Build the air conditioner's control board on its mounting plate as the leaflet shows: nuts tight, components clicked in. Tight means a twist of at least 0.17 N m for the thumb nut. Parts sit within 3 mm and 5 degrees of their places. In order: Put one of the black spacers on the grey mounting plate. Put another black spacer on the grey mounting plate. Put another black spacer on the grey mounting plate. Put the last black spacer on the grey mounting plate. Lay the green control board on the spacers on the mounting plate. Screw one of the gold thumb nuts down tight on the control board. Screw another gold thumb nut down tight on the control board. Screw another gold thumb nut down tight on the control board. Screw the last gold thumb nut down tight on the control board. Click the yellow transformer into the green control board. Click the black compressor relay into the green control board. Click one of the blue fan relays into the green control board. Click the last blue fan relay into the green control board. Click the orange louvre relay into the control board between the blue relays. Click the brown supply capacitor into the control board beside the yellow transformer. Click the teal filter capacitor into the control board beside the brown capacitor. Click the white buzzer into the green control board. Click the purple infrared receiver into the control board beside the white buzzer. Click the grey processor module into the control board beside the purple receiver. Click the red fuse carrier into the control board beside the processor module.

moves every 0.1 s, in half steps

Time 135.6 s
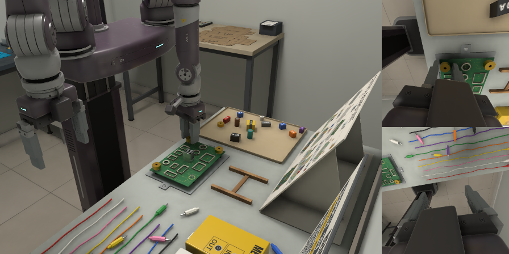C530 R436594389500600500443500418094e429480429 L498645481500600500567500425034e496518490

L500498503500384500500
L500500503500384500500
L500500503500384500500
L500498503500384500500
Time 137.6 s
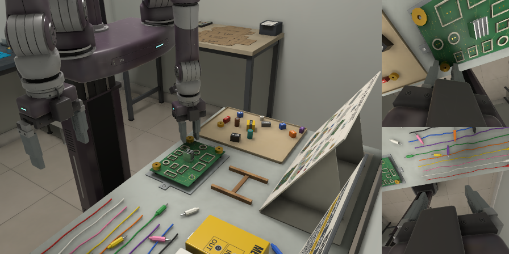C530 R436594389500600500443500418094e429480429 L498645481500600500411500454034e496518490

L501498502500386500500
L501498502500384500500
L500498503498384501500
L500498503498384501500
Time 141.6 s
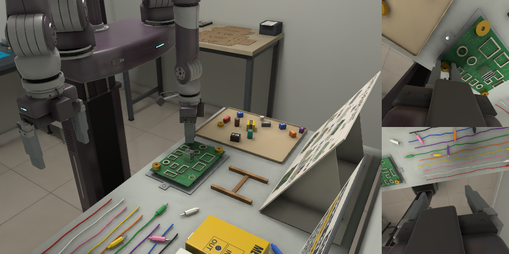C530 R436594389500600500443500418094e429480429 L499645481500600500477500403024e496518490

L497500502502616499500
Re500498500 L497500502502616499500e499502498
L497500502503616500500
L498500504502616499500
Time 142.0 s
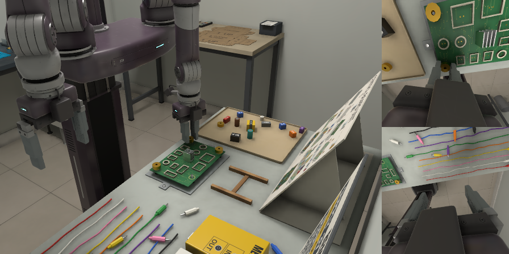C530 R436594389500600500443500418094e429480429 L499645481500600500412500453024e496518490

L498500504500616500500
L498500504500614500500
L498500504502616499500
L498500504502616499500
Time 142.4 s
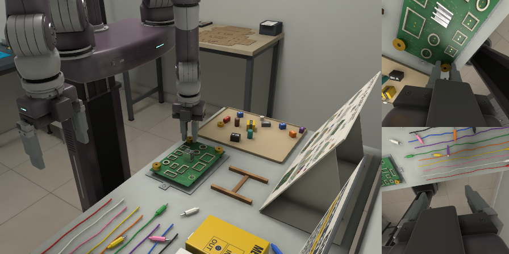C530 R436594389500600500443500418094e429479429 L498645481500600500407500537024e496518490

L498500504500614500500
L501500504500614500500
L501500504500616500500
L501500504500614500500
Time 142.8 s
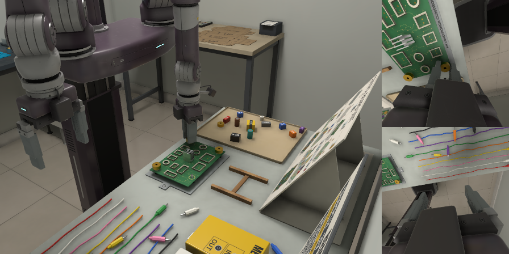C530 R436594389500600500443500418094e429479429 L498645481500600500468500595024e496518490

L501500504500614500500
L501500504499614498500
L502500503499614498500
L501500502500616497500
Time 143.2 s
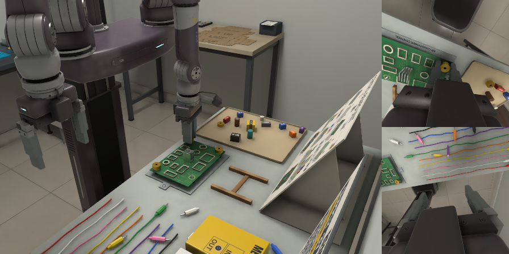C530 R436594389500600500443500418094e429479429 L498645481500600500540500591024e496518490

L501500502502614499500
L501500502500614500500
L501500502500614500500
L501500502499614498500
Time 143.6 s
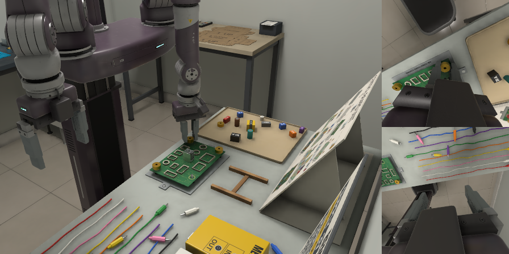C530 R436594389500600500443500418094e429479429 L498645482500600501598500519024e496518490

L501500502499616498500
L501500502500616500500
L500500500500614500500
L500500500500614500500
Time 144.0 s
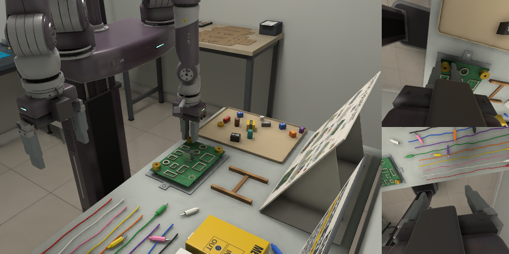C530 R436594389500600500443500418094e429479429 L498645482500600500578500438024e496518490

L500500500500614500500
L500500500500614500500
L500500500500614500500
L500500500500616500500
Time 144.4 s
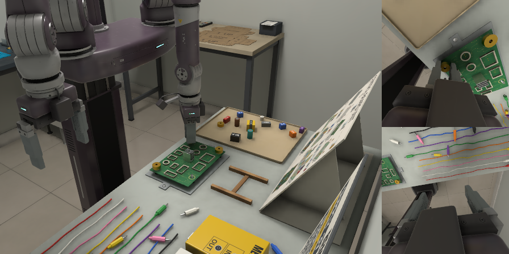C530 R436594389500600500443500418094e429480429 L499645481500600500515500401024e496518490

L498500501499612498500
L498500501499594498500
L498500501500574500500
L498500501500542500500
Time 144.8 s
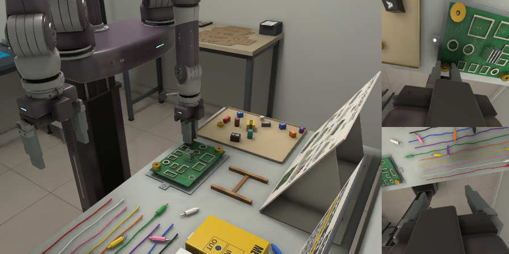C530 R436594389500600500443500418094e429480429 L499645481500600500438500421024e496518490

L498500501500514500500
hold
hold
L498500501500478500510
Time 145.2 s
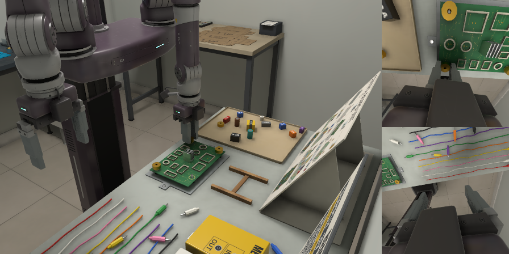C530 R436594389500600500443500418094e429480429 L499645481500600500433500426024e496518490

L498500501500456500500
L500500503500430500500
L502498503498408501500
L501498504498392501500
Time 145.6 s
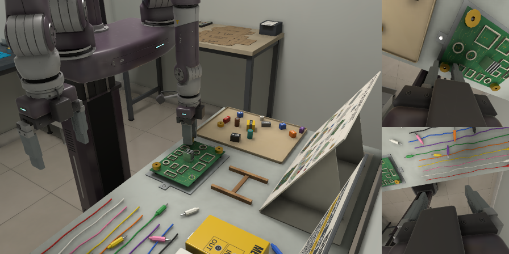C530 R436594389500600500443500418094e429479429 L499645481500600500474500403034e496518490

L500498503498386501500
L500500503500386500500
L500498503500386500500
L500498503500388500500
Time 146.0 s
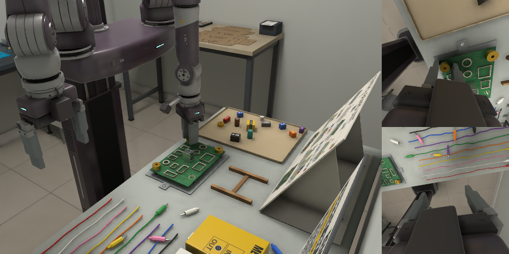C530 R436594389500600500443500418094e429479429 L498645481500600500556500417034e496518490

L500498503498386501500
L500500503498386501500
L500498503500386500500
L500498503500386500500
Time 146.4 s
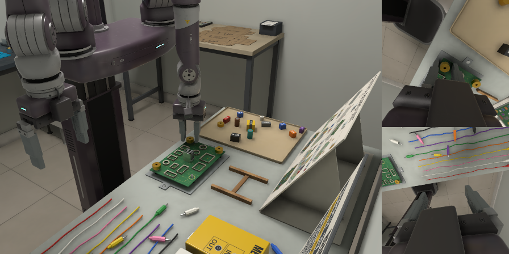C530 R436594389500600500443500418094e429479429 L498645481500600500597500477034e496518490

L498500504500388500500
L500500503500386500500
L500498503500386500500
L500498503500386500500
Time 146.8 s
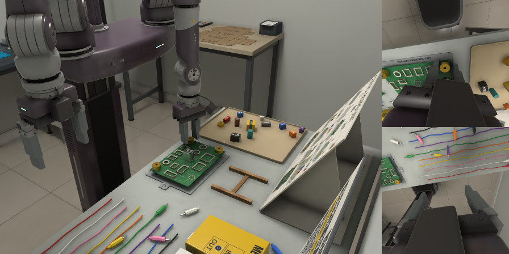C530 R436594389500600500443500418094e429479429 L498645481500600501575500566034e496518490

L498498501499386498500
L498498501499386498500
L500498503498386501500
L500500503498388501500
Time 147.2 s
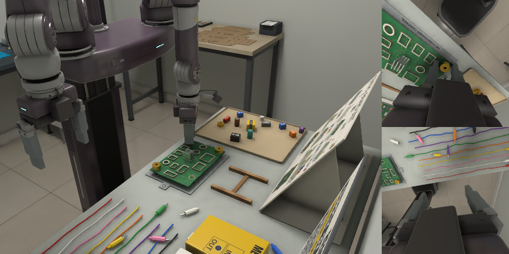C530 R436594389500600500443500418094e429479429 L498645481500600500510500600034e496518490

L500500503500386500500
L500500503500386500500
L500498503500386500500
L500498503498386501500
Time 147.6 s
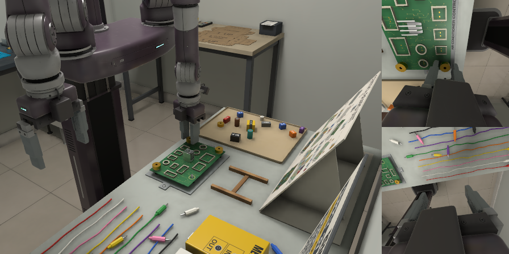C530 R436594389500600500443500418094e429479429 L498645481500600500424500565034e495518490

L498498501498386501500
L500500503500388500500
L500500503500386500500
Re500502500 L500498503498386501500e507498483
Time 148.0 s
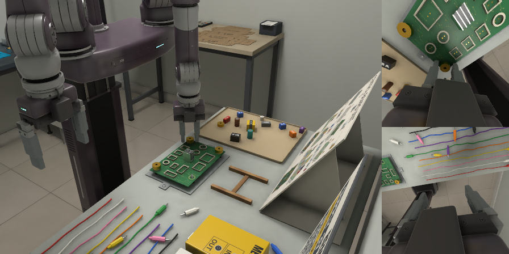C530 R436594389500600500443500418094e429479429 L498645481500600500401500486034e495519491

L500498503498388501500
L502500503500386500500
L501500502500386500500
L500498503498386501500
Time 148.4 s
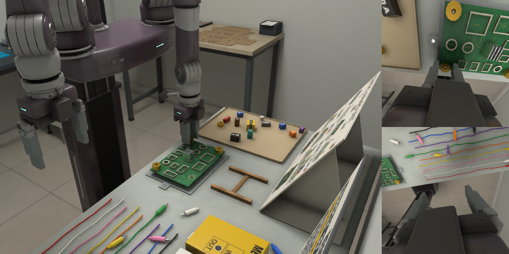C530 R436594389500600500443500418094e429480429 L499645481500600500446501416034e496518489

L500498503498388501500
L500498503498386501500
L500498503500386500500
L498498501500386500500
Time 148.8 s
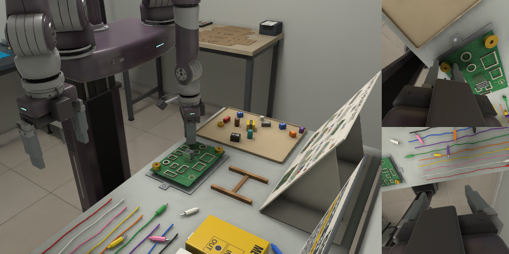C530 R436594389500600500443500418094e429480429 L499645481500600500527500404034e496518490

L498500501498388501500
L500498503498386501500
L500498503500386500500
L500498503500388500500
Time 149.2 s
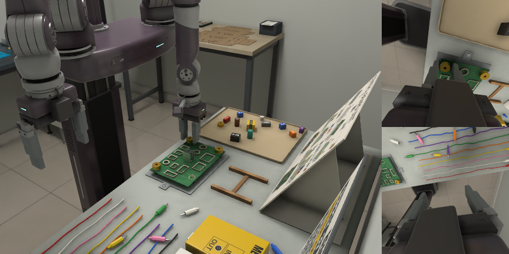C530 R436594389500600500443500418094e429480429 L499645482500600500590500457034e496518490

L500498503498390501500
L500498503498404501500
L500500503500426500500
L498500501500460500500
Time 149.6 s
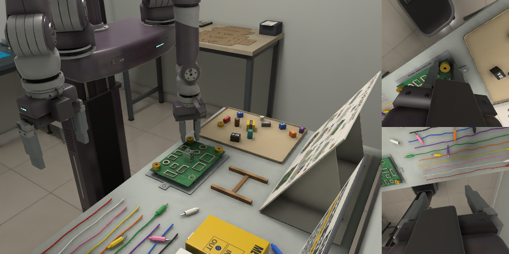C530 R436594389500600500443500418094e429480429 L499645482500600500597500526034e496518490

hold
L500498503500500500500
hold
hold
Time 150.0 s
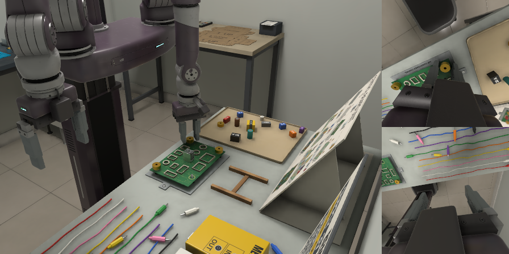C530 R436594389500600500443500418094e429480429 L498645482500600500595500531034e496518490

L500498503500530500481
L500498503500562500500
L501500502500592500500
L501500502500610500500
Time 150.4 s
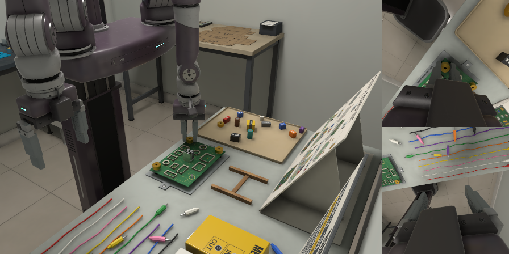C530 R436594389500600500443500418094e429480429 L499645482500600500598500481022e496518490

L501500502499618498500
L500500503499620498500
L500500503500618500500
L498500501500618500500
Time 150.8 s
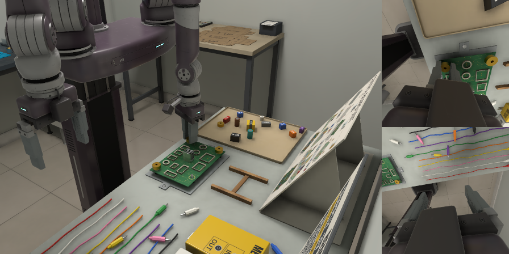C530 R436594389500600500443500418094e429480429 L499645481500600500547500412022e496518490

L498500501500618500500
L498500501500620500500
L500500503500620500500
L500500503500620500500
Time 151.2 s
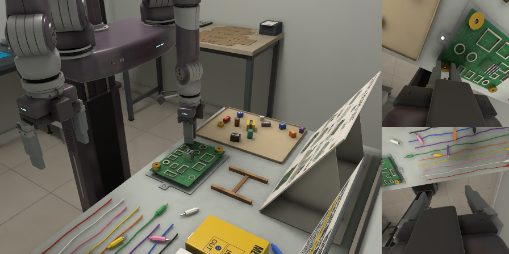C530 R436594389500600500443500418094e429480429 L499645481500600500461500408022e496518490

L500500503500618500500
L498500504499618498500
L498500504499618498500
L498500504500620500500
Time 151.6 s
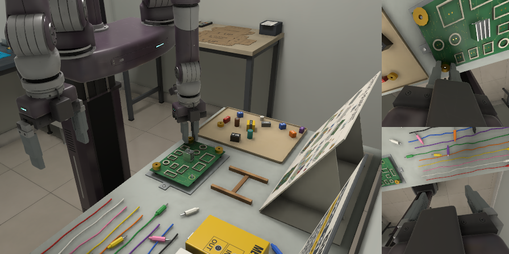C530 R436594389500600500443500418094e429480429 L499645481500600499404500472022e496519491

L498500504502620499500
L498500504502620499500
L498500504500620500500
L499500506500618500500
